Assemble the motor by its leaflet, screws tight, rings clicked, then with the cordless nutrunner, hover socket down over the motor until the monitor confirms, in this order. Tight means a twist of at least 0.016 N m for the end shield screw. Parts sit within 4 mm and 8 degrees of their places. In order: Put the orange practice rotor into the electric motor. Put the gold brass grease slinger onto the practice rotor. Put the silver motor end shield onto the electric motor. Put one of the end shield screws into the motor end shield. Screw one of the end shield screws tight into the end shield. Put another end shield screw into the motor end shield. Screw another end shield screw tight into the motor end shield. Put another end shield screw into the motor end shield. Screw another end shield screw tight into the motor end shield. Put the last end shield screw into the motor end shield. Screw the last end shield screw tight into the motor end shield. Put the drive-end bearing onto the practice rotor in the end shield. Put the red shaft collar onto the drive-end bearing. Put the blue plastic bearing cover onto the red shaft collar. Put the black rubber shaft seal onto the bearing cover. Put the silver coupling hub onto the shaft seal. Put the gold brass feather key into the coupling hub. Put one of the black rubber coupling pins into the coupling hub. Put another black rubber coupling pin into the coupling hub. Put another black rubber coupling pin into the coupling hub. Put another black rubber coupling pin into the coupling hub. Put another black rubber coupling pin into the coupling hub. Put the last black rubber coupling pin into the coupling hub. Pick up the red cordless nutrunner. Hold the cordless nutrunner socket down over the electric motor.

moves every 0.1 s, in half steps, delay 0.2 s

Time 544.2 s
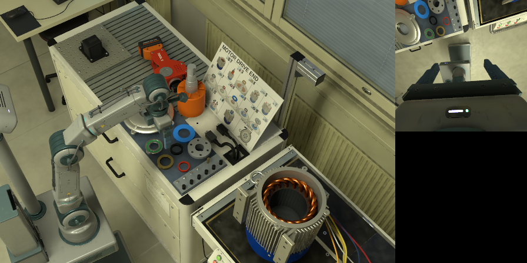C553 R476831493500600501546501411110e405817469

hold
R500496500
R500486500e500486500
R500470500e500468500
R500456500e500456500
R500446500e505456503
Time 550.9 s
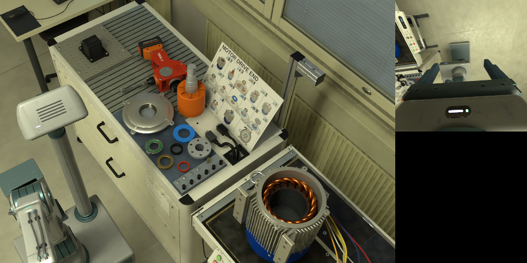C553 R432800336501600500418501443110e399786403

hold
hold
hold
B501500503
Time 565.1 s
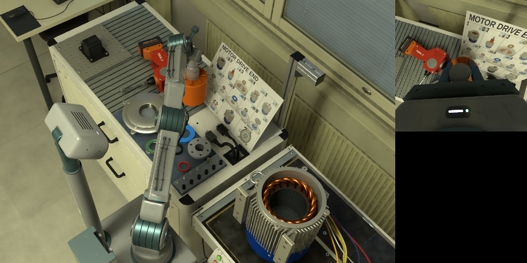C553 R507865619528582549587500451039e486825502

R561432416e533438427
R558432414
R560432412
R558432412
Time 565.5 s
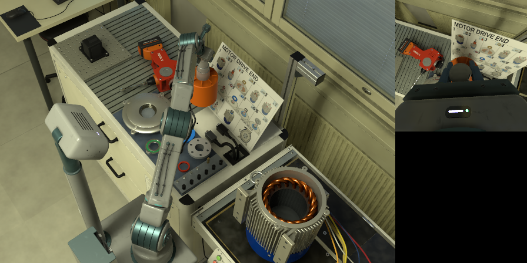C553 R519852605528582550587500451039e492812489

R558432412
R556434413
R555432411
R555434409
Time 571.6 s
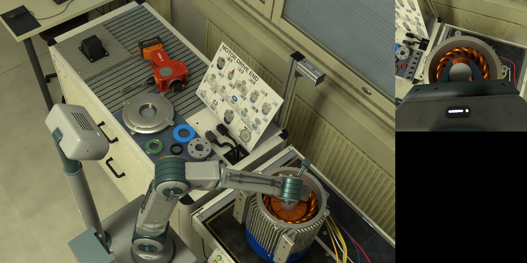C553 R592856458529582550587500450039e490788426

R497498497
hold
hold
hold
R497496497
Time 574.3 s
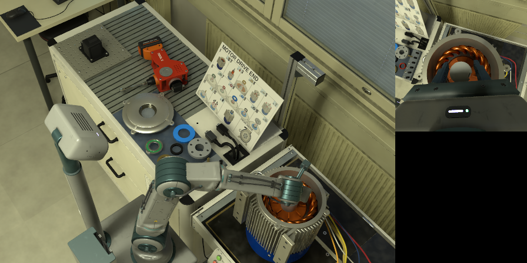C553 R592858458528582550587500451060e490788426

R498440501
R497426505
R495428520496498501500
R484452556491494504500
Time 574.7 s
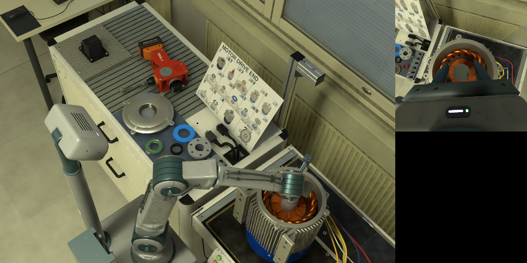C553 R592848458528582550587500450060e489787426

R472484592487490507503
R464508609486488508500
R460520606484488508500
R454528599482488509500
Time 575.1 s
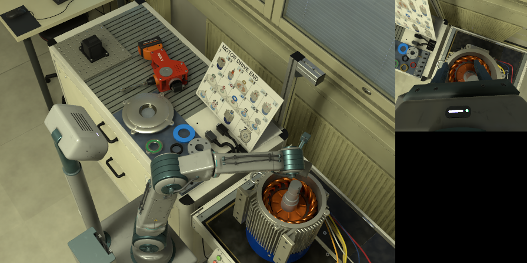C553 R587840472523586545589500455063e488787428

R451534598482486509503
R446538595481486507500
R443540591481486507500
R438542587481486507500
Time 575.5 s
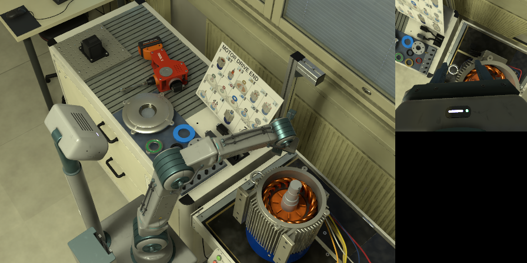C553 R578846492514593535593500463066e491788432

R436546581479486508503
R431554576479486506500
R430558570479486506500
R428562564479486506500
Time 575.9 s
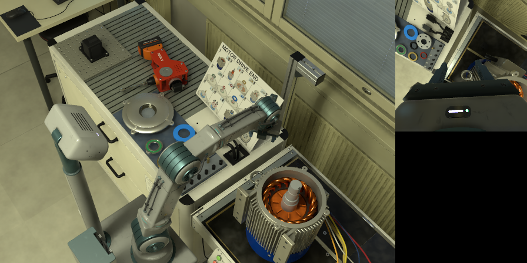C553 R565855510506597522596500473069e495790439

R428566556479486506504
R426570550478484504500
R425572547478484504500
R424574541478486504500
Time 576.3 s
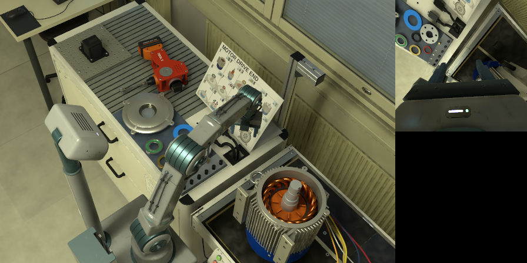C553 R550869522501600507598500483073e499792448

R423574537478486502503e518526551
R420572533478486502500
R417572530478486502500
R416572526480486501500
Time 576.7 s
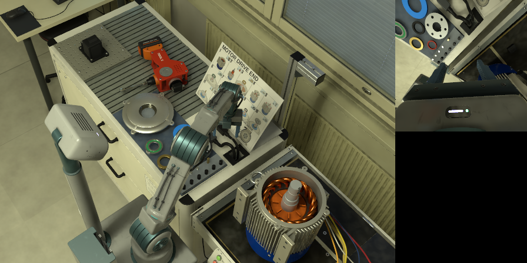C553 R534884531500600490600499493076e502797458

R414572520479486499504
R413570517479486499500
R413570515479486499500
R412568513479486499500
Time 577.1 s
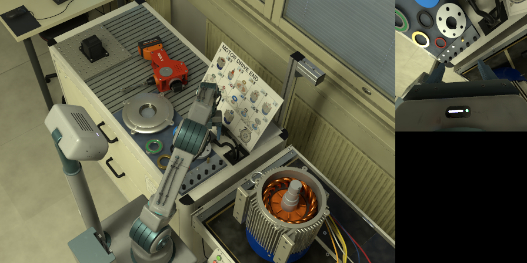C553 R517899536501597475600499503080e503803471

R411568509479486499503
R408566505481488497500
R407566502481488497500
R406564498481488497500
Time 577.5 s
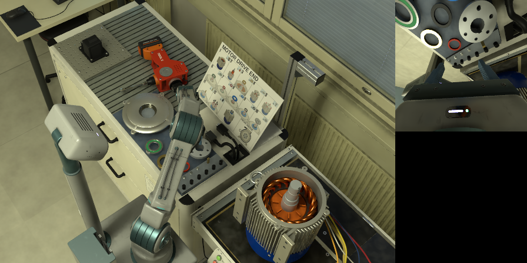C553 R498913538505592461599500513083e499812485

R413560498482488496500
R433544497487490497500
R453530496491494498503
R476516496
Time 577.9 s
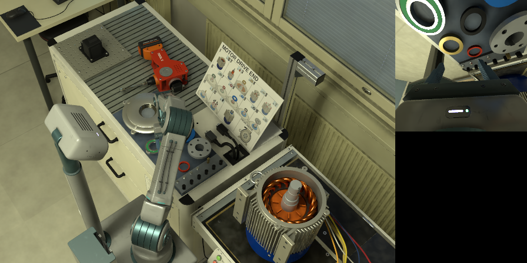C553 R480926538512585449598499522083e491822499

R489506499498498501500
hold
R500500500
hold
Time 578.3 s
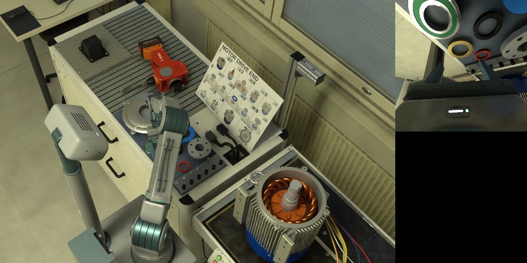C553 R475929538514584447597500524086e488826503

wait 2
R501514498
R501528496
R503540495
R501542498
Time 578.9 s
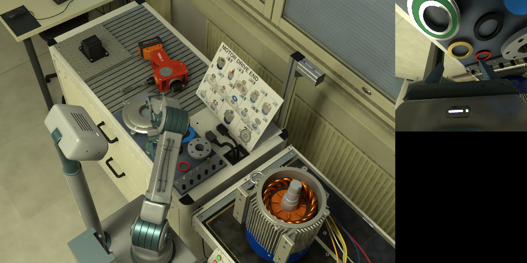C553 R475931537514584447597500524086e488827503

R501540498
R500534500
R502526499
R500518500
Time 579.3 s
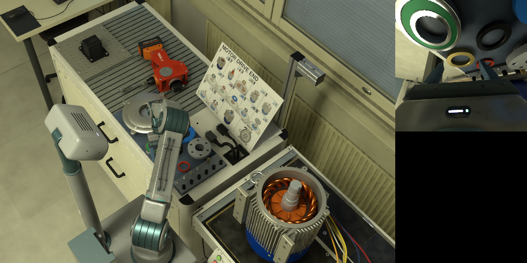C553 R476939537514584447597500524086e488831506

hold
hold
hold
R502500499500502500460
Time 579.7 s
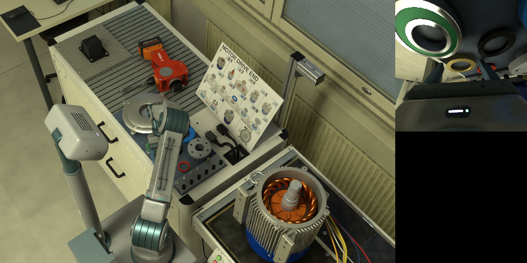C553 R475942537514584447597500524086e488834507

R502500499500502500460
R500500500500500500460
R500500500500500500490
R500500500500500500490
R500500500500500500490
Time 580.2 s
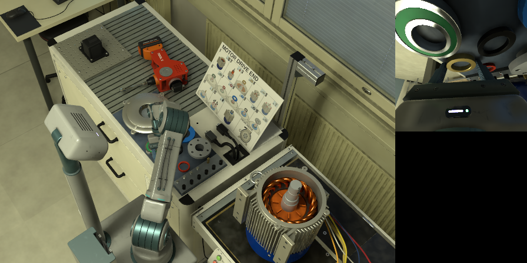C553 R476942537513584447597499524071e488834507

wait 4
R502486499
R502468499
R505448495
R514434490
R531426477
R549422466e527442447
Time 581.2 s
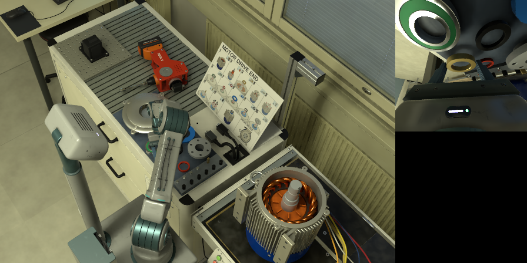C553 R476937537513584447597499524071e488830505

R559418458
R564416454
R564416452498500501500
R566416452
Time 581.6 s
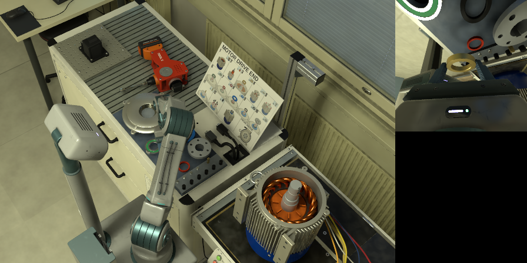C553 R485921530513584448597499524071e493818494

R566418454
R566418454
R566418454
R566418452
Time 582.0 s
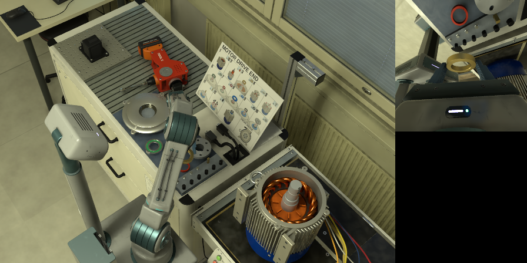C553 R498904520513584447597500524071e495806479

R566416452
R566416454
R566418454
R566418452
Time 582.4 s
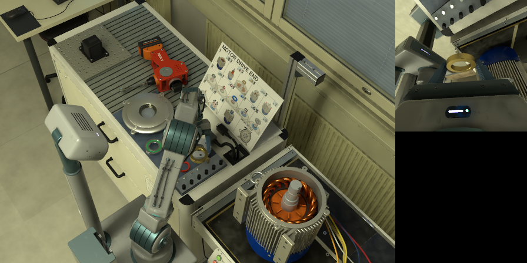C553 R512888511513584447597500524071e494797465

R566420452
R568420451
R571424448
R575428445
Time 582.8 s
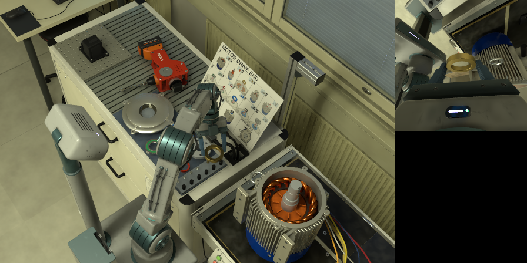C553 R526871501513584447597500524071e491792454

R576434445
R578440444
R582446441
R585450438
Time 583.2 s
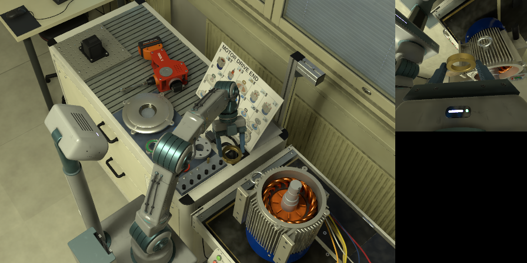C553 R541856490513584447597500524071e490790447

R587456436
R587460436
R587464436
R588468435
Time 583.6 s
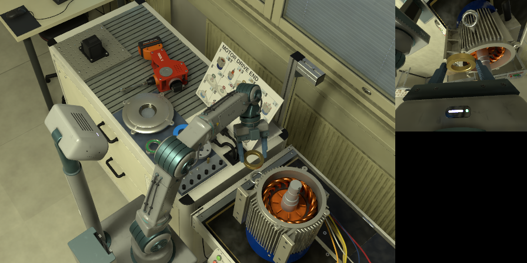C553 R558846477513584447597500524071e492790444

R590474435
R588482435
R571490448
R550494462
